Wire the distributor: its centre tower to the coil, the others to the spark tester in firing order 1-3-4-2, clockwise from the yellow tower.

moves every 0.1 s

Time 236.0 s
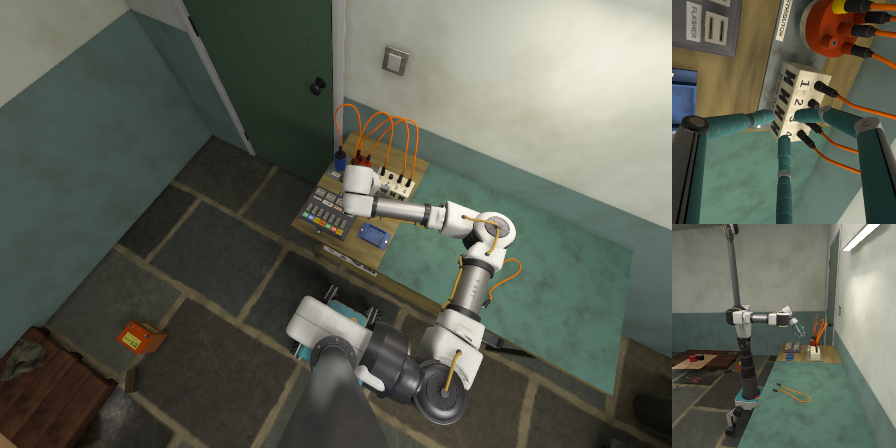C569 R540719371531587538563452561027t500481700i517510700m483510700e596657303

R557510455487501512500e564510452
R557511455487501512500e560509448
R556510455487501512500e557507444
R556510455487500512500
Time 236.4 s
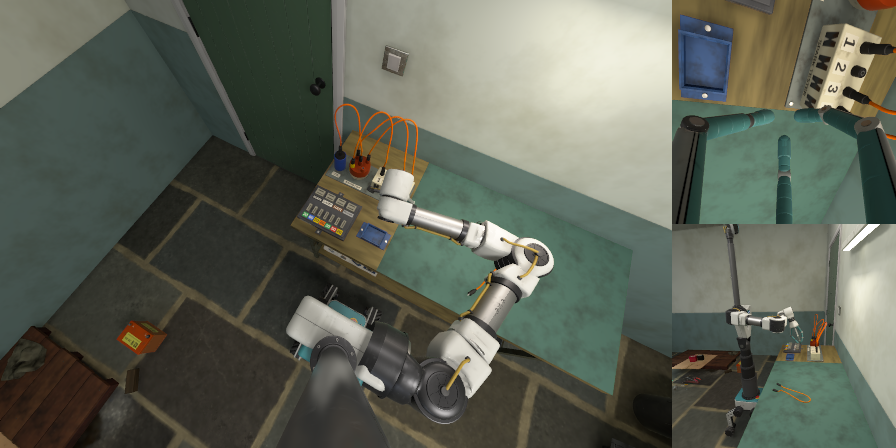C569 R558724356519595525569469566027t500481700i517510700m483510700e616660287

R556510455487500512500
R556510456487500512500
R556511456487501512500
R556511456487501512500
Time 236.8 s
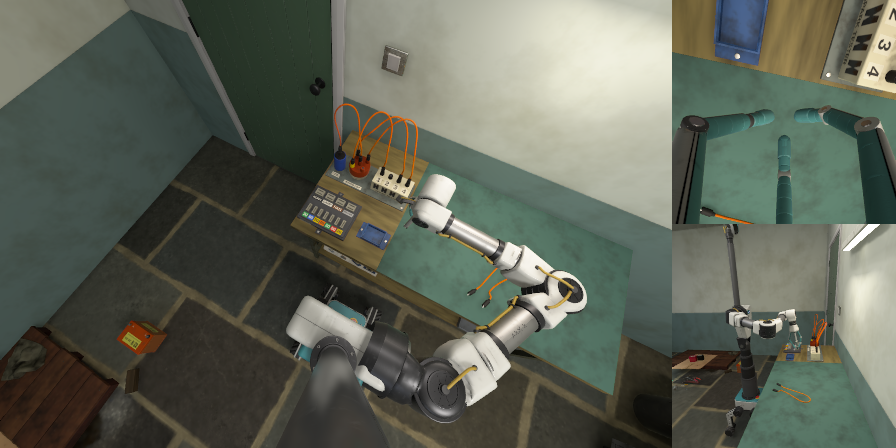C569 R575727341505599511572488569027t500481700i517510700m483510700e630662267

R556511456487501512500e528500438
R556511456487500512500e523499441
R556511456487500512500e519497444
R556511456487500512500e515498448
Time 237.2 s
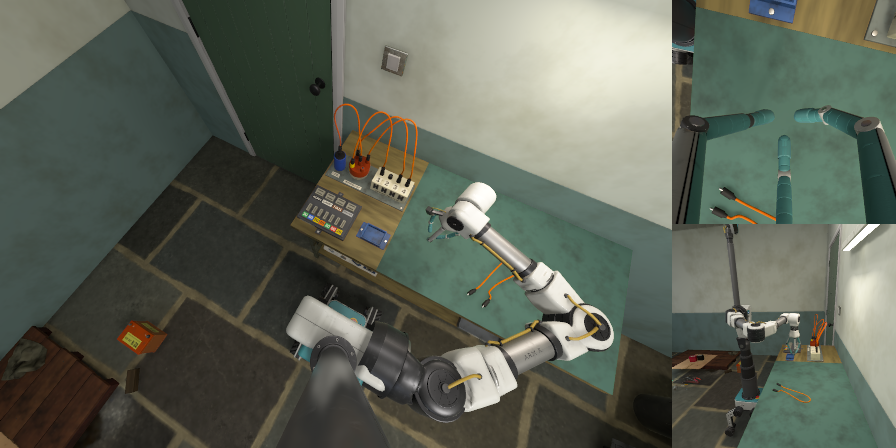C569 R590731328493600499572506569027t500481700i517510700m483510700e638662249

R556512456487500512500e512498452
R556512455487500512500
R556512455487501512500
R556512455487501512500
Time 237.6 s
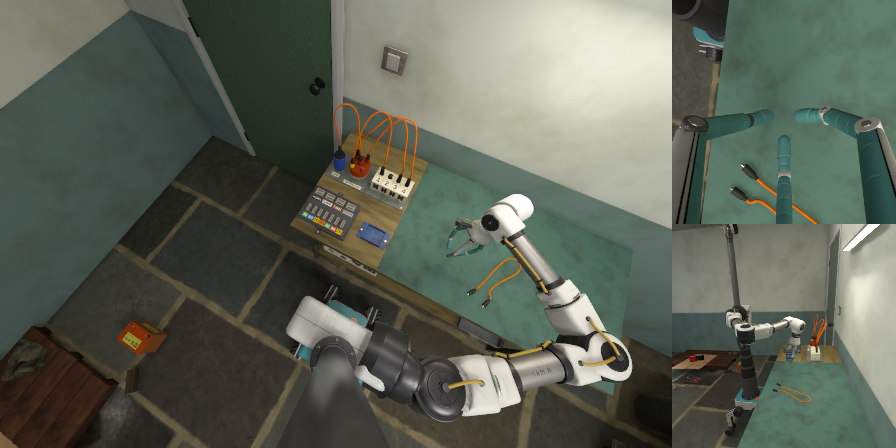C569 R609735312478596484570527566027t500481700i517510700m483510700e641662234

R556512455487501512500
R556512455487500512500
R556513455487500512500
R556513456487500512500
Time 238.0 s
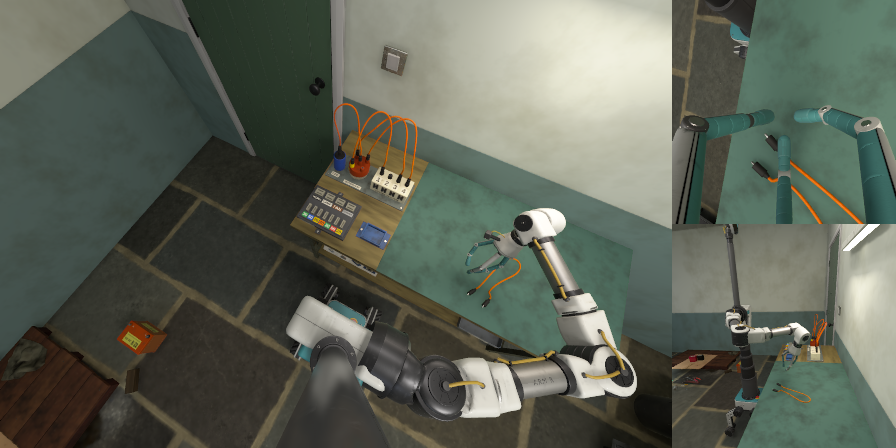C569 R624739299466590472566544561027t500481700i517510700m483510700e641663227

R554515457487500512500e499505503
R550519460487500512500
R544524464487500512500
R536530470488500511500e495514533
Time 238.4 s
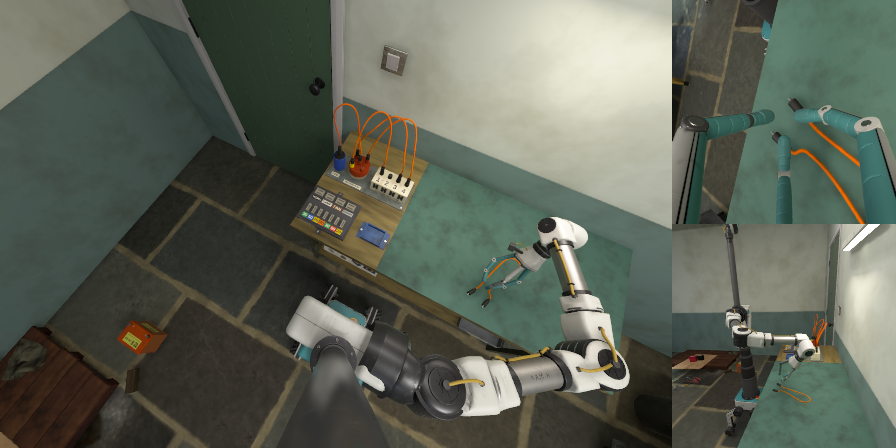C569 R642745284452578459558563553027t500481700i517510700m483510700e641665229

R529534476489500510500e492516540
R521530482491500508500e491514540
R514522488493500505500e491513535
R507512492
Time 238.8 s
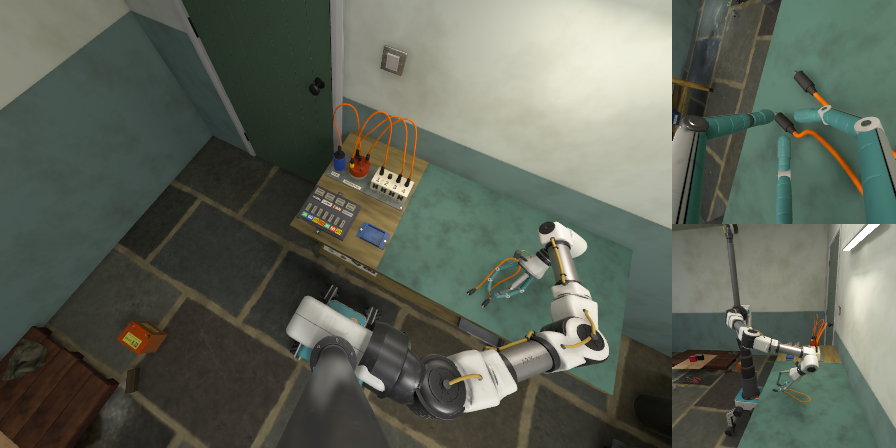C569 R648754277445568452551573545027t500481700i517510700m483510700e638670240

R502504496498499501500
hold
hold
R498499500
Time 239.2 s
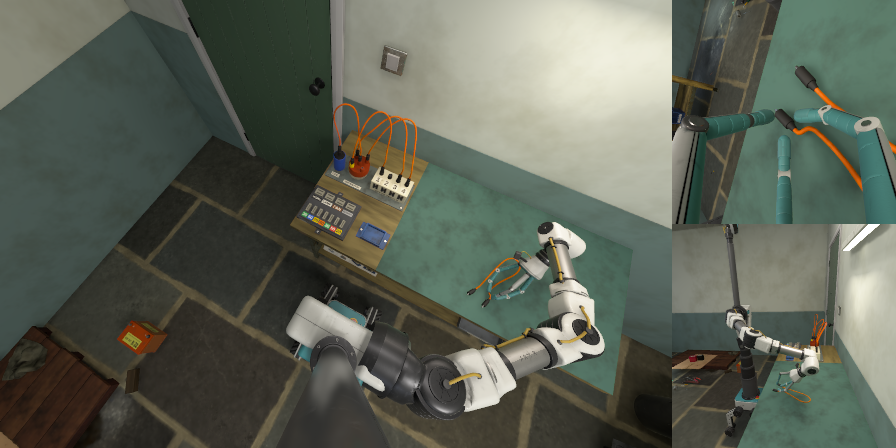C569 R649755277445567451550574545027t500481700i517510700m483510700e638671243

hold
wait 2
R497498500
hold
R497498500
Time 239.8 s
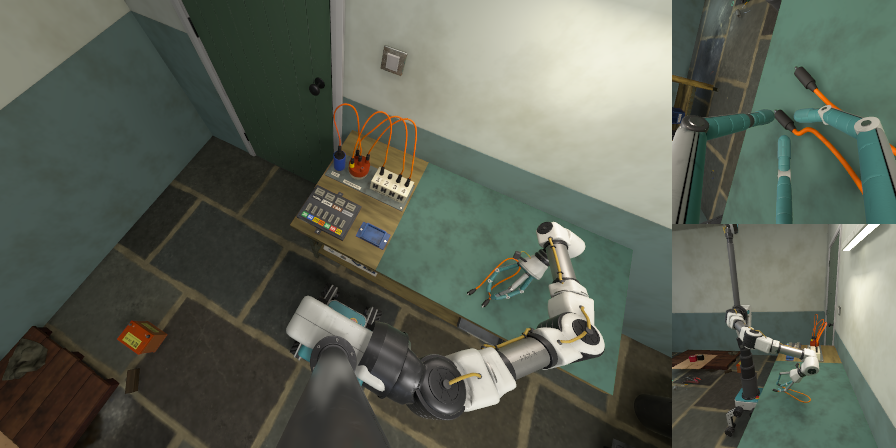C569 R649755277445568451550574545027t500481700i517510700m483510700e638671243

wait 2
R498500498
R498503495
R498507492500501499500
R498510489
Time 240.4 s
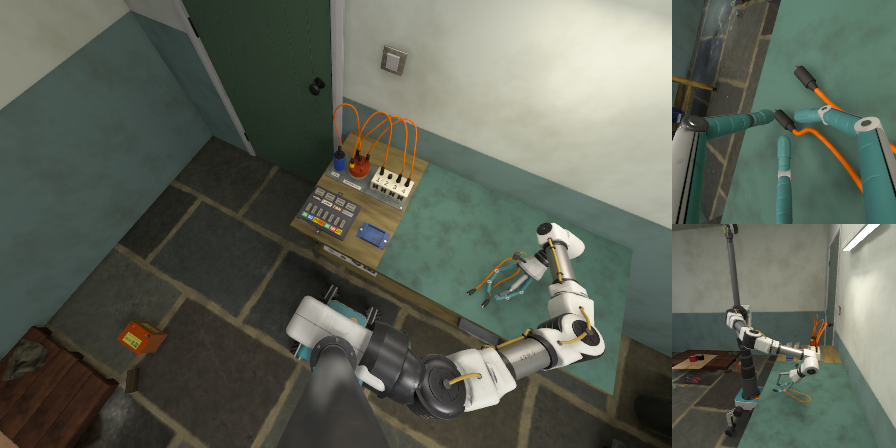C569 R649756276445568451551574545027t500481700i517510700m483510700e638671242

R497512490
R497513491
R497513494
R497512496
